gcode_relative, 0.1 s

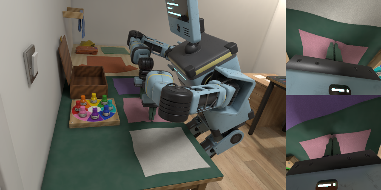R 345 -109 20, -1 0 -100, -100 -2 1, 2. L 339 117 19, -1 0 -100, 100 1 -1, 2. Base. Camera 594 910 551, -22 -87 -44, -98 19 11

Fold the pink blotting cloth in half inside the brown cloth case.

T1 G91 G1 X0.4 Y0.2 Z9.1 A0.0 B0.0 C0.0 S3.2
T2 G91 G1 X0.2 Y0.1 Z9.2 A0.0 B0.0 C0.0 S3.2
